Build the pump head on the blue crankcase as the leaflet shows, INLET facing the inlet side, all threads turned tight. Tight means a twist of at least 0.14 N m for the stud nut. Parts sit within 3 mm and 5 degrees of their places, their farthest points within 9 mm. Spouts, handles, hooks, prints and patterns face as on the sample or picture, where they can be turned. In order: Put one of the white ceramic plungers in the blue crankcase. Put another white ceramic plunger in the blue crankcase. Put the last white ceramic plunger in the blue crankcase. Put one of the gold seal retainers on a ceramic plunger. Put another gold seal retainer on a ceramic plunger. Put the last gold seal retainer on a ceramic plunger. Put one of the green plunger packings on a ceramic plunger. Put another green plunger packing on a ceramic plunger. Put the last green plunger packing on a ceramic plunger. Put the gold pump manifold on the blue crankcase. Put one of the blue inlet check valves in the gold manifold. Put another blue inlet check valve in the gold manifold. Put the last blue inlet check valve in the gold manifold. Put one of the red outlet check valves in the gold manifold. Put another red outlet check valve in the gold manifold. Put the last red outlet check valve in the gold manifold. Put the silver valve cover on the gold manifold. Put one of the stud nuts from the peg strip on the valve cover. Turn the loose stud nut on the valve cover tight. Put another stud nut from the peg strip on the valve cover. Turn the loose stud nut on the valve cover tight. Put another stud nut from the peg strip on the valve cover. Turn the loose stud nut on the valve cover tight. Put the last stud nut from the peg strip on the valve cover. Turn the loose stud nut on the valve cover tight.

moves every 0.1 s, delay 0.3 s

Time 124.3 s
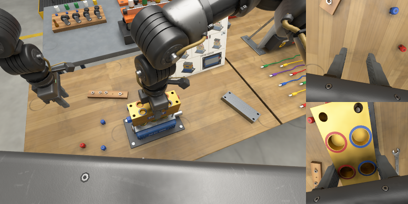C560 R500614305500600501535500406058e553520322 L413621317500600500535500406038e362528296 E503560

R501501500e500502500
R501502499e499502500
R501502499e499502500
R501502499e499502500
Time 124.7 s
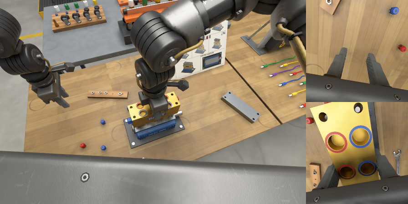C560 R500616305500600500535500406058e552521322 L413621317500600500535500406038e362528296 E503560

R501501499e500502500
R501501499e500502500
R501494499
hold
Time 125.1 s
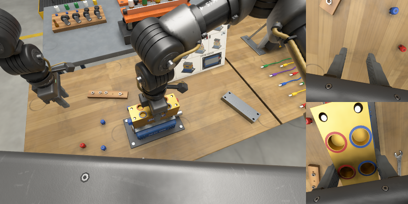C560 R500619305500600501535500406058e552524322 L413621317500600500535500406038e362528296 E503560

hold
hold
hold
hold
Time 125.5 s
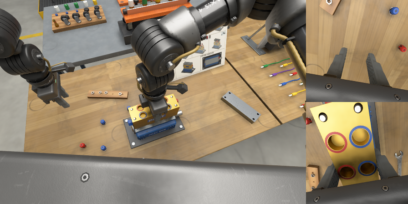C560 R500620305500600500535500406058e552524322 L413621317500600500535500406038e362528296 E503560

R501495500
R501498500
R501500500
R501502499
R501502499
R501501499
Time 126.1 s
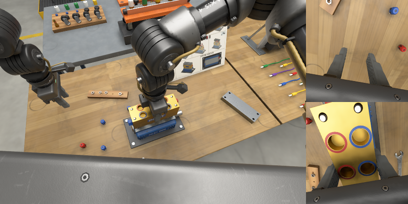C560 R500620305500600501535500406058e552524323 L413621317500600500535500406038e362528296 E503560

R501501500
R501501500
R501502499
R501502499
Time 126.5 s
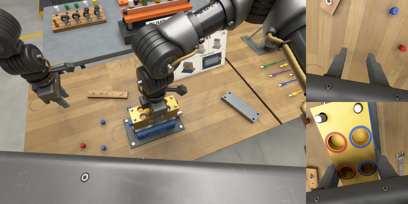C560 R499623305500600500535500406058e551527323 L413621317500600500535500406038e362528296 E503560

R501502500
R501501499
R501501499
R501501500
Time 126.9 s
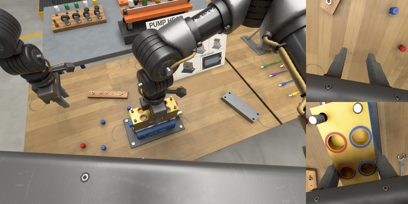C560 R500625305500600500535500406058e551529323 L413621317500600500535500406038e362528296 E503560

R501502500
R501502499
R501502499
R501503499
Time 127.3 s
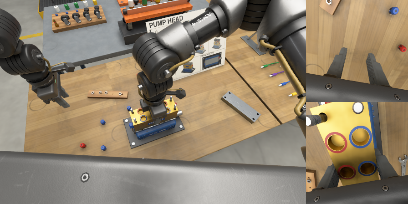C560 R500628305500600500535500406058e551531324 L413621317500600500535500406038e362528296 E503560

R500495500500500500500
R501495499
hold
R501496499
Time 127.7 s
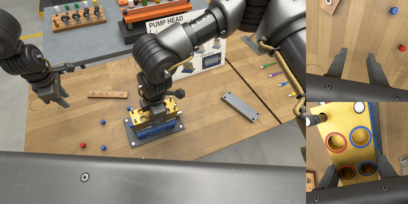C560 R499628305500600500535500406058e551532324 L413621317500600500535500406038e362528297 E503560

hold
hold
R501500500501500500511
hold
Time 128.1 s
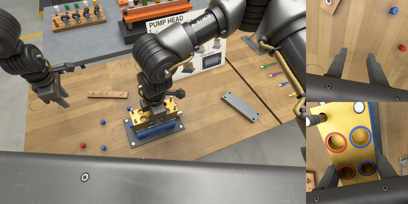C560 R500628305500600500535500406058e551531324 L413621317500600500535500406038e362528296 E503560

R501500499
R500500499
hold
R500495500
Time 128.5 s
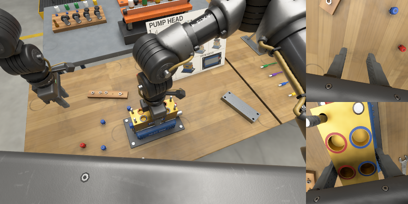C560 R500628305500600500534500406069e551532324 L413621317500600500535500406038e362528297 E503560

R500489500
R500477500
R500465499
R504460500500501500500
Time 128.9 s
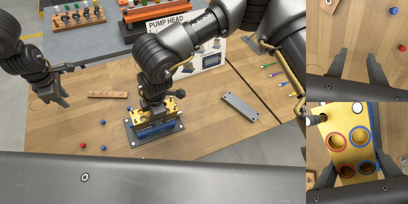C560 R500627305500600501535501406069e551531324 L413621317500600500535500406038e362528296 E503560

R510462501500503500500
R523468504499507500500
R538473506499512500500e543477494
R552480508500517500500
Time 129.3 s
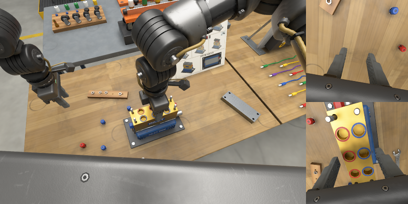C560 R501613305500600501534501406069e553522322 L413621317500600500535500406038e362528297 E503560

R560488509500519500507e562482488
R564494509500520500500e565484483
R564499509500521500500e565492481
R565502510500521500500
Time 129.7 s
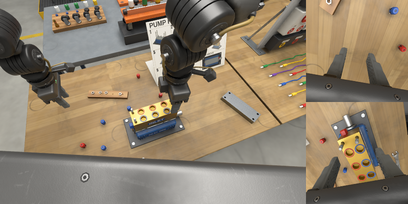C560 R517603308500600501515501401069e570513320 L413621317500600500535500406038e362528296 E503560

R565505511499521500500
R565508510499520499500
R564511510500520499500
R563512510500520499500e553515468
